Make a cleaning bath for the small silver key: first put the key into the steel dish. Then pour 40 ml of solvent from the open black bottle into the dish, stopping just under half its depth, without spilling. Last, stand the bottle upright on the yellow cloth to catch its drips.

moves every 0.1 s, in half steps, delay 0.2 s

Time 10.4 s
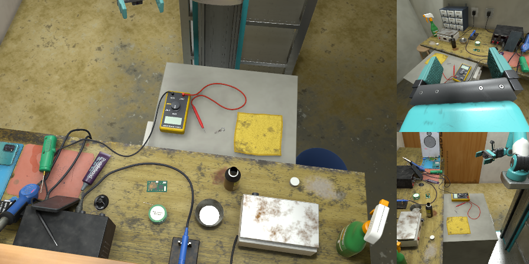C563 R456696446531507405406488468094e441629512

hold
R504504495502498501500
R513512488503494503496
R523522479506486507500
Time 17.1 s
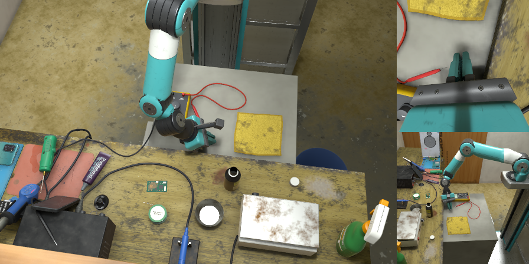C563 R503773382558581510517500402005e477667414

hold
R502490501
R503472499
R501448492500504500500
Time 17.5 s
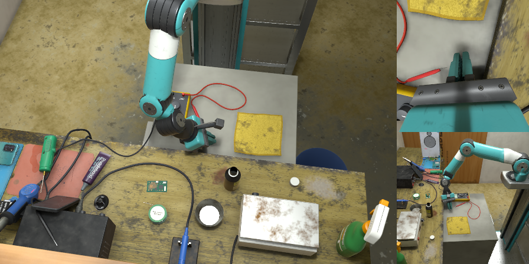C563 R503772382558581510517500401004e477667414

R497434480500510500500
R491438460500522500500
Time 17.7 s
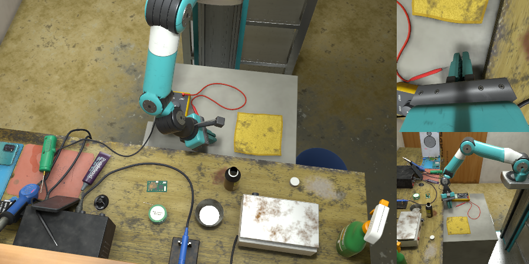C563 R503768382558581510517500401004e477664414

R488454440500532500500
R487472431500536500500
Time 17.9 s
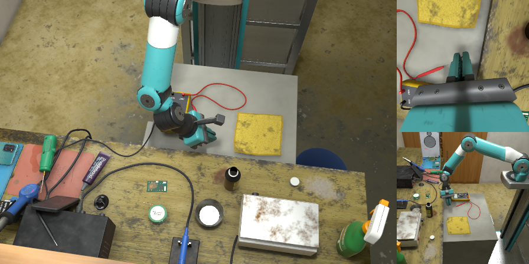C563 R503761379558581507512500401004e477659415

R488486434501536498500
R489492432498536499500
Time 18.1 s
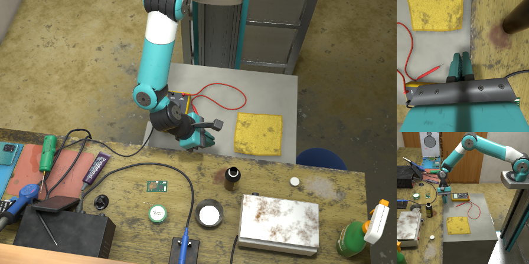C563 R501757372558581499498500400004e477656416

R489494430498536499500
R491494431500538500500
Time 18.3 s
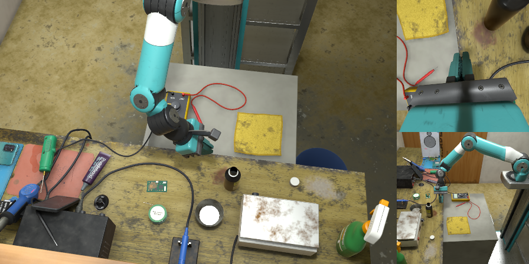C563 R500755364558581492485501401004e477658416

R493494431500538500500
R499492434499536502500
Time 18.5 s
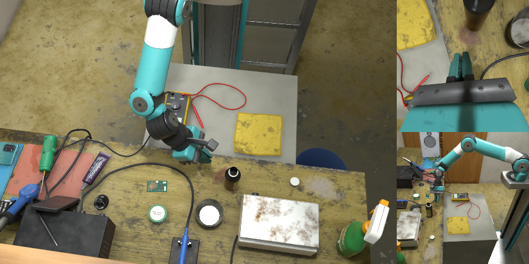C563 R499755357556581483471500404004e477659415

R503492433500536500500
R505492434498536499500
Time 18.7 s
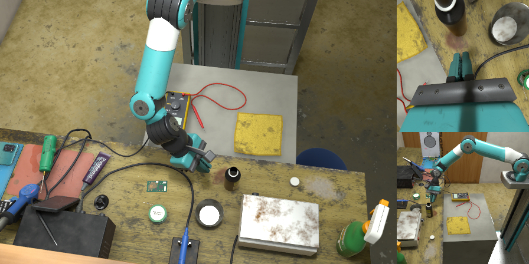C563 R498754349553581476458500409004e478661414

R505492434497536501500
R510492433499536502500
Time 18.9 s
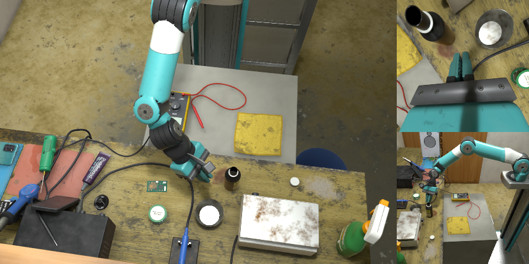C563 R499753342550581469446501416004e480663413

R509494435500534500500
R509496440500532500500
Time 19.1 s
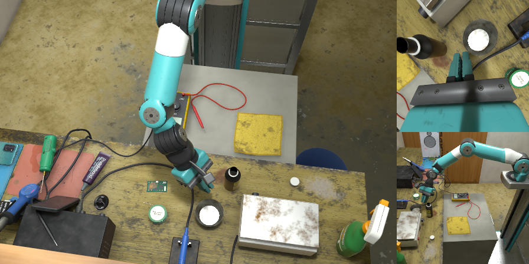C563 R499752334544581462435500424004e483664412

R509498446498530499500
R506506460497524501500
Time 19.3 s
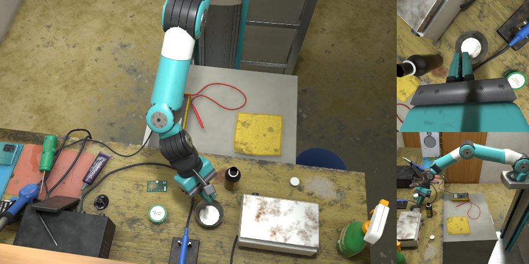C563 R500752327540581457426500433004e486666411

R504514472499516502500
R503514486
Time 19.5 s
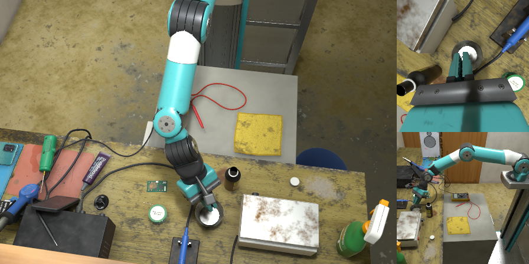C563 R501752322535581452419500442004e489669409

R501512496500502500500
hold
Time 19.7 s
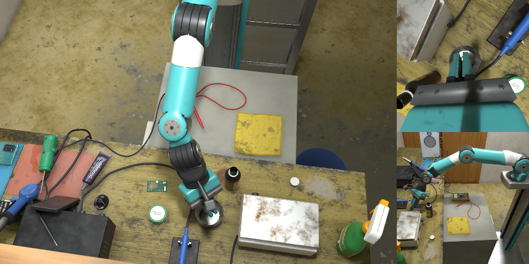C563 R502753319532581451416500445004e491672409

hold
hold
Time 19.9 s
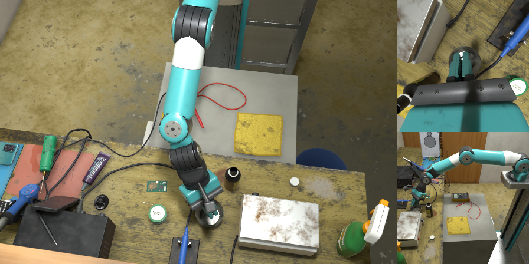C563 R502755319532581451416500446004e491673408

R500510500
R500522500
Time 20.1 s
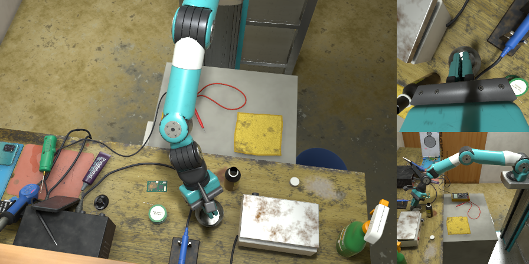C563 R502755319532581450416500446004e491673408

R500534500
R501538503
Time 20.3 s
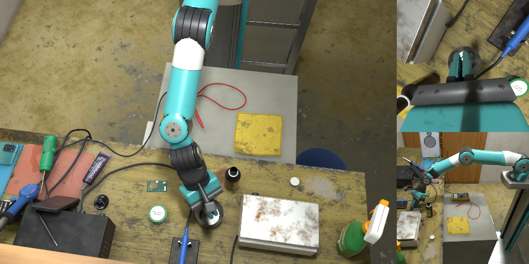C563 R502756319532581451416500446004e491674408

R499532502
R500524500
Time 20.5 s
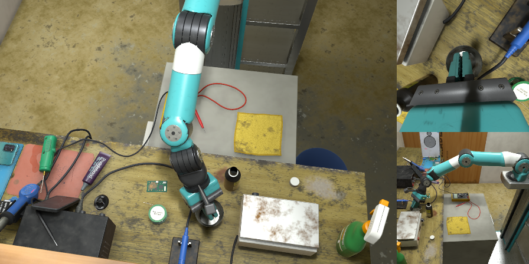C563 R502760319532581451416500446004e491677408

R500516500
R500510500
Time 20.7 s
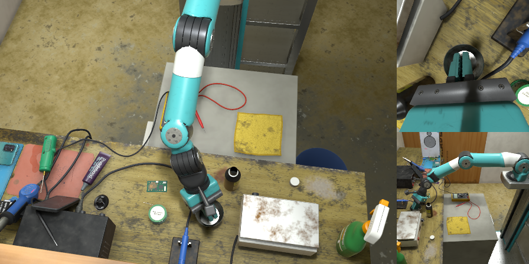C563 R502763319532581451416500446004e491681408

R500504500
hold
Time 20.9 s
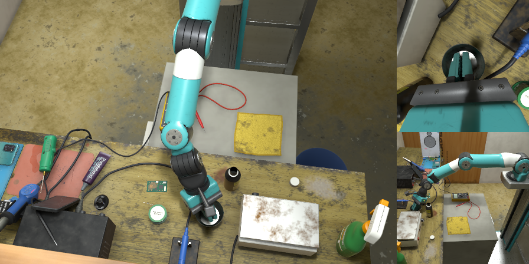C563 R502765319532581451416500446004e491683408

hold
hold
